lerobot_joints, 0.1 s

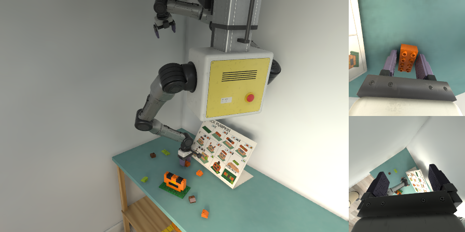R joints 125 -12 -94 55 93 -104 60, 548 118 806, 45 -27 -85, -2 -95 30, 94. L joints 39 18 -108 82 38 -58 -65, 286 55 19, 0 0 -100, -45 90 0, 46. Torso joints 598. Base. Camera -818 513 947, 85 -29 -44, -31 -95 2
{"right_j1.pos": 125.3, "right_j2.pos": -12.4, "right_j3.pos": -94.4, "right_j4.pos": 55.4, "right_j5.pos": 93.0, "right_j6.pos": -103.8, "right_j7.pos": 59.6, "right_grip.pos": 100, "left_j1.pos": 38.7, "left_j2.pos": 17.5, "left_j3.pos": -108.3, "left_j4.pos": 81.6, "left_j5.pos": 37.8, "left_j6.pos": -58.3, "left_j7.pos": -65.1, "left_grip.pos": 48, "t1.pos": 597.5, "forward.pos": 0.0, "left.pos": 0.0, "turn_left.pos": 0.0}

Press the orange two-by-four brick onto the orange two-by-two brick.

{"right_j1.pos": 125.3, "right_j2.pos": -12.4, "right_j3.pos": -94.4, "right_j4.pos": 55.4, "right_j5.pos": 92.9, "right_j6.pos": -103.8, "right_j7.pos": 59.7, "right_grip.pos": 100, "left_j1.pos": 38.5, "left_j2.pos": 17.4, "left_j3.pos": -108.4, "left_j4.pos": 81.1, "left_j5.pos": 37.7, "left_j6.pos": -58.0, "left_j7.pos": -65.1, "left_grip.pos": 48, "t1.pos": 597.6, "forward.pos": -0.1, "left.pos": -0.1, "turn_left.pos": 0.0}
